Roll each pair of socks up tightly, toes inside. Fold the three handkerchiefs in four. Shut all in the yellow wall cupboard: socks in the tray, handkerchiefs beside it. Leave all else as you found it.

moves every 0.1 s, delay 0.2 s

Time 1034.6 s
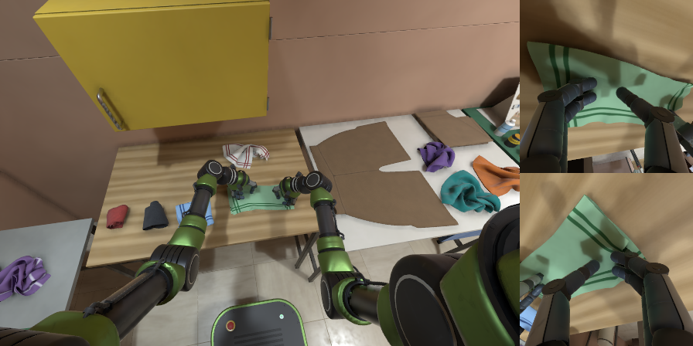C555 R524714368481598510587522456016t500482645i512514646m488515646e551657269 L485713375523597507594476525027t500523646i512479647m488479646e447645283 E491554

R512505492m500516504 Lm500490502
R511505492i500517504 Li500491502
R509505493m500517504
Lm500490502
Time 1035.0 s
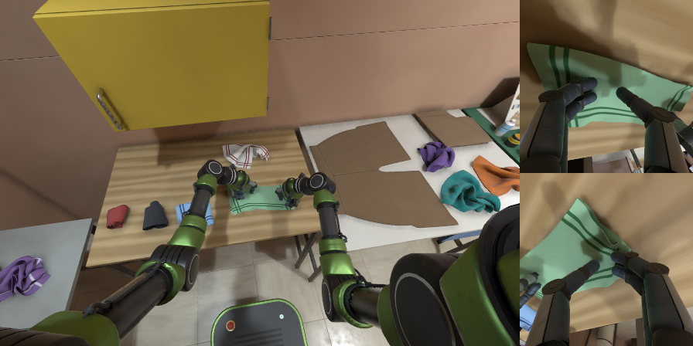C555 R527714366481598510587522456016t500482645i512515646m488515646e552657267 L485713375523597506594476525027t500523646i512479647m488479647e447645283 E491554

Li500491502m500490502
Ri500514503
Lm500490502
hold
R500497499i500513503
R501491498 Lm500490502
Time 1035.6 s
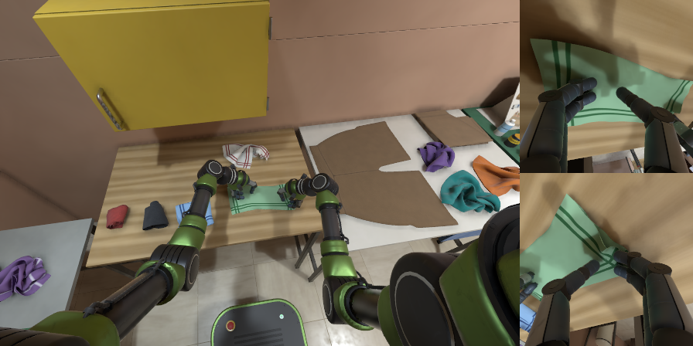C555 R529714365481598510587521456019t500482645i512518647m488518647e552657266 L485713375523597506594476525027t500523646i512478647m488478647e447645283 E491554

R502484498500499500500i500511503 Li500491502
R503477498501497500500i500504501m500506501 Lm500490502
R504471500502495499500i500491498m500493498
R508468502502493498500i500488497m500488497
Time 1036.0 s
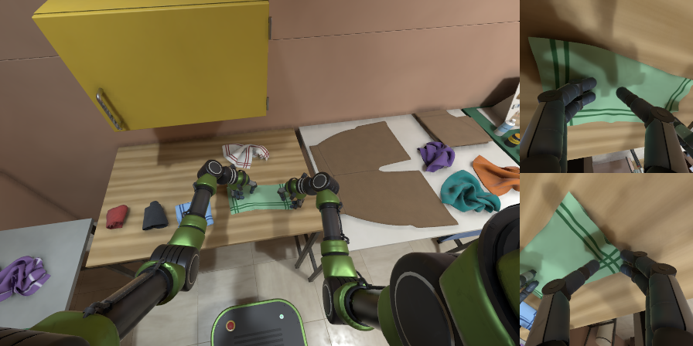C555 R529711365481598509587521456031t500482645i512529649m488529650e552657266 L485713375523597506594476525028t500523646i512478647m488477647e447645283 E491554

R513469505502492498500m500488497
R519470508502491498500i500494498 Li500492501m500492502
R523473509502491499500
R524476509502492499500 Li500493501
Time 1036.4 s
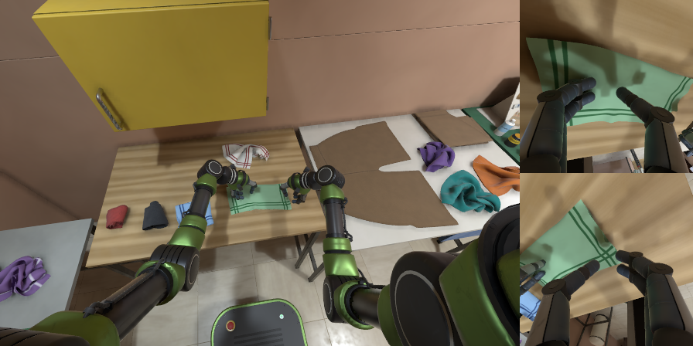C555 R532702365482598511590521463022t500482645i512520647m488521647e552657267 L484713375523597506594476525029t500523646i512477647m488477647e447645283 E491554

R521482507501494499500 Lm500493502
hold
R505495502 L498504497i500495502
hold
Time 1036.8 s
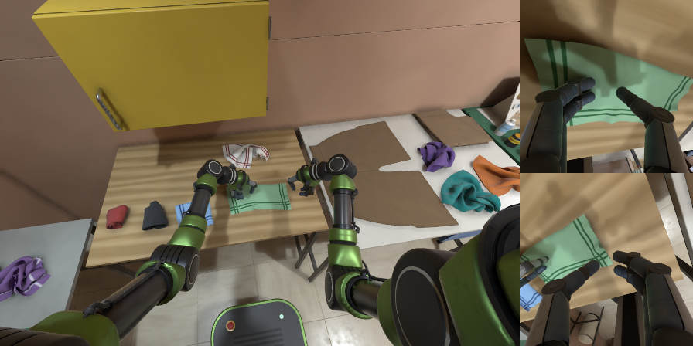C555 R539694368482598511594520471019t500482645i512517646m488518647e554656272 L484713375523597506594476525029t500523646i512476646m488477647e447645283 E491554

hold
L499505498i500496502m500494502
hold
hold
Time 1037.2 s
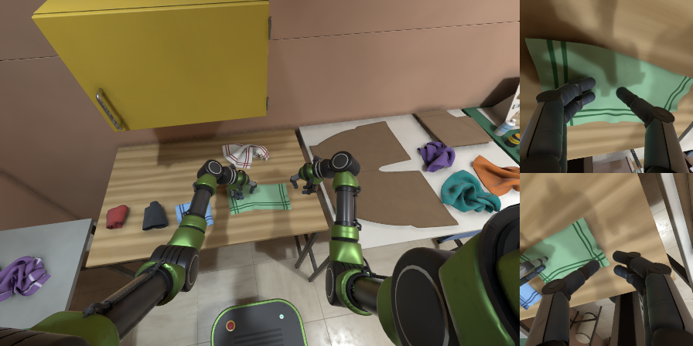C555 R541693369483598511594520473019t500482645i512517646m488518647e554655274 L484713375523597506594476525029t500523646i512477647m488477647e447645282 E491554

L499494498
L499489498t500501500
L500486498500501501500i500496501
L501487498500501503500t500502500i500501499m500501499
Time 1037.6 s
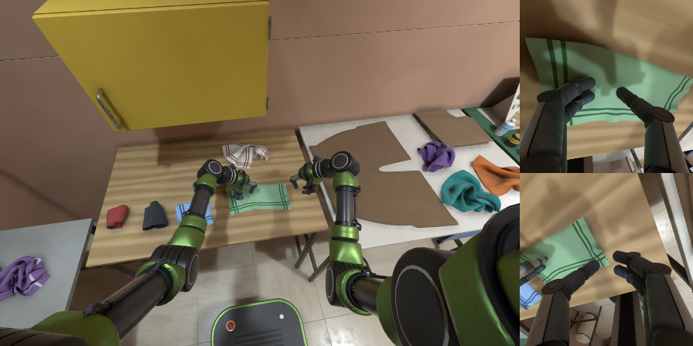C555 R541693369483598511594520473019t500482645i512517646m488518647e554655274 L484712375523597506594476525031t500523646i512475648m488474648e447646283 E491554

R500499498 L507491497499503507500t500501500i500503498m500504498
L513496497498503510500t500501500
L520498497497504512500t500501500i500501499
L525500496497504513500t500502500i500499500
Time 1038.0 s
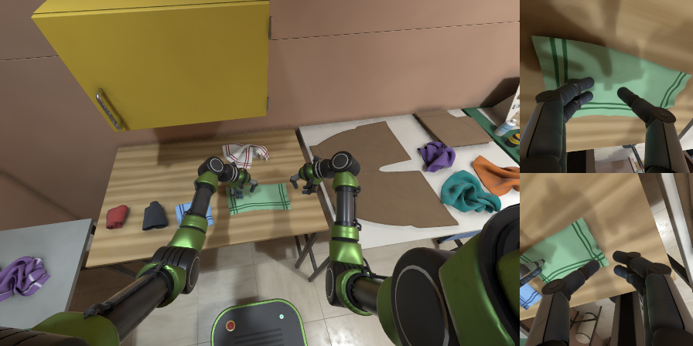C554 R541693370483598511594520473019t500482645i512517646m488518647e555656275 L485709376519598505595481524033t500524646i512475647m488474647e448647283 E491554

L528500495497505512500
L528500494497504511500t500501500
L520500496
L511499497
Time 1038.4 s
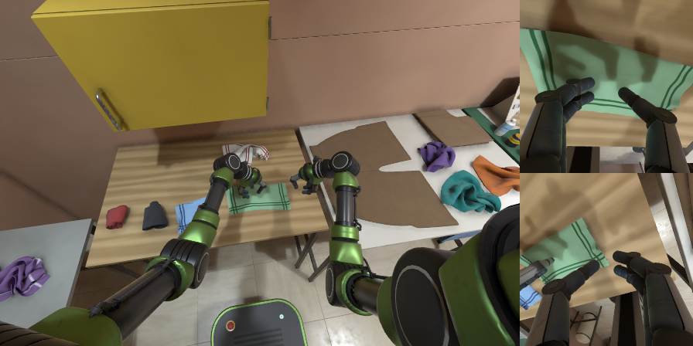C554 R541693370483598511594520473019t500482645i512517646m488518647e555656275 L493710375505600501598495519034t500526646i512475647m488475647e453644286 E491554

hold
L500499499
hold
hold
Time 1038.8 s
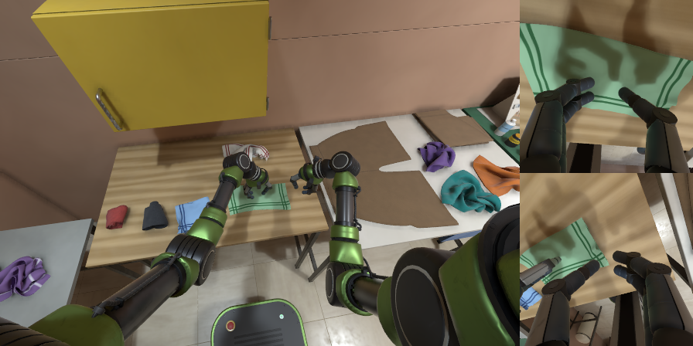C554 R541693370483598511594520473019t500482645i512517646m488518647e555656275 L497710374500600500598500518034t500526646i512475647m488475647e456642288 E491554

L499503499500501500500
L499507499
L498509499
L498510499501501500500
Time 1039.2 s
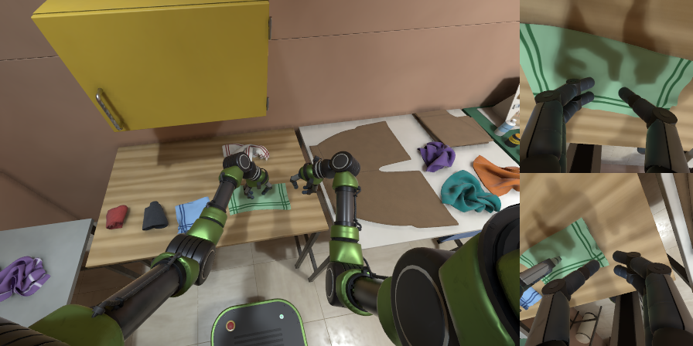C554 R541693370483598511594520473019t500482645i512517646m488518647e555656275 L497710374500600500598500518034t500526646i512475647m488475647e457642288 E491554

L498510499
L498510498500501500500
L499507498
hold
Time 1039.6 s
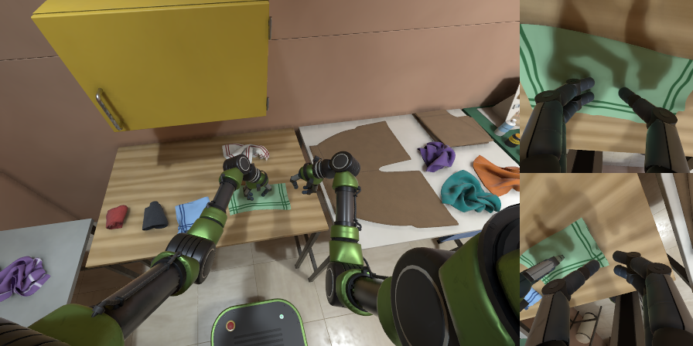C554 R541693370483598511594520473019t500482645i512517646m488518647e555656275 L497714374500600500599500517034t500526646i512475647m488475647e457642289 E491554

hold
Lm500499500
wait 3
L499502499
hold
L499503499
hold
hold
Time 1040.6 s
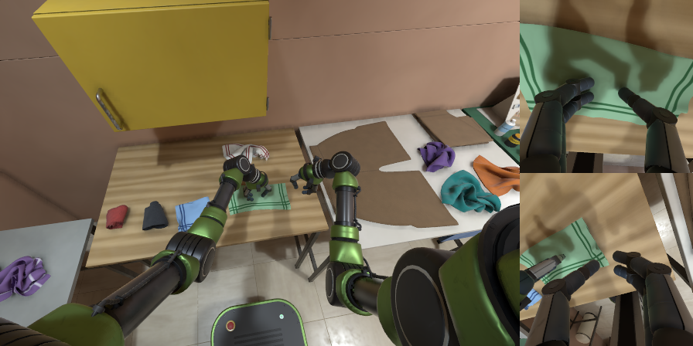C555 R541693369483598511594520473019t500482645i512517646m488518647e554655273 L497714373500600500599500516034t500526645i512475647m488475647e456641288 E491554

hold
Lt500495499i500504499m500504499
Lt500490497i500508498m500508498
Lt500487496i500510498m500510498
Lt500489497i500509498m500509498
Lt500493498i500507499m500507499
Lt500497500
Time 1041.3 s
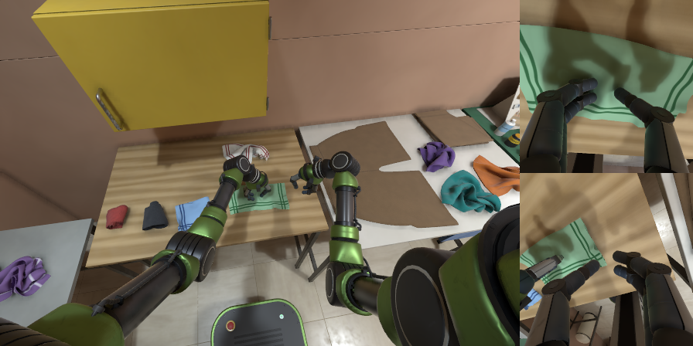C555 R541693369483598511594520473019t500482645i512517646m488518647e554655273 L496715373500600500599500516020t500518643i512481645m488481645e456641288 E491554

L500502498t500500501i500501501m500501501
Lt500502502i500499501m500499501
L499503498t500503502
Lt500503502i500498502m500498502
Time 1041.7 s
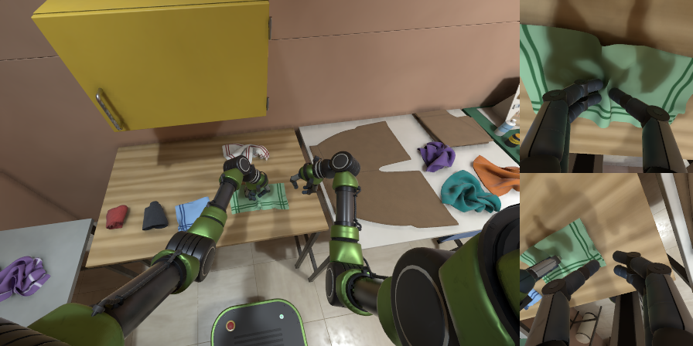C554 R541693370483598511594520473019t500482645i512517646m488518647e555656275 L497715374500600500599500516009t500512642i512487644m488486644e457641290 E491554

L499503498
Lt500503502
L499503498t500504501i500497501m500497501
Lt500503501i500497501m500498501
L499503498t500504501
Lt500501502i500499502m500500502
Lt500499500i500500501m500501500
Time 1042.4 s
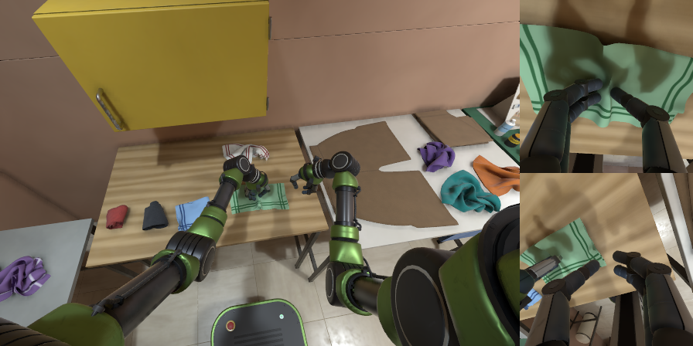C555 R541693369483598511594520473019t500482645i512517646m488518647e554655274 L496715373500600500599500516012t500515644i512486645m488486645e457641288 E491554

Lt500494498i500504499m500504499
L499503498t500490496i500508497m500508497
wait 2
Lt500496499i500505499m500504499
L500502497
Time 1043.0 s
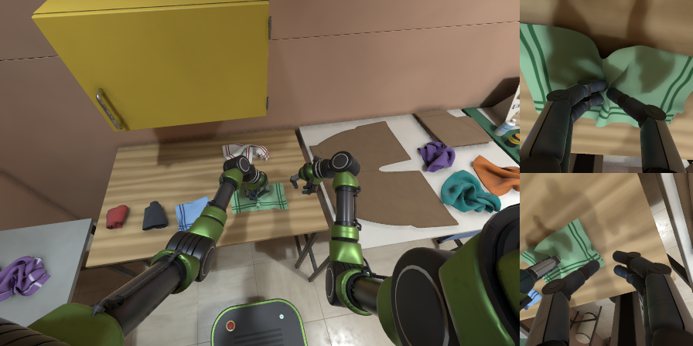C555 R541693369483598511594520473019t500482645i512517646m488518647e555655273 L496715373500600500599500516000t500508642i512491644m488491644e457641288 E491554

Lt500495498m500504499
L500503498t500495498
hold
hold
hold
Lm500504499
Li500505499
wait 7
L500495498
L500491497
L500485498t500495498
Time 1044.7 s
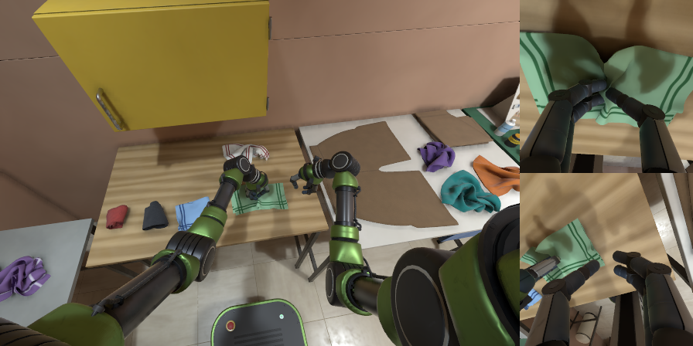C555 R541693369483598511594520473019t500482645i512517646m488518647e555655274 L496715373500600500599500516000t500507642i512492644m488492644e457641288 E491554

L499481498i500505498m500504498
L499478498t500495498
L499477498
L500476498m500504499
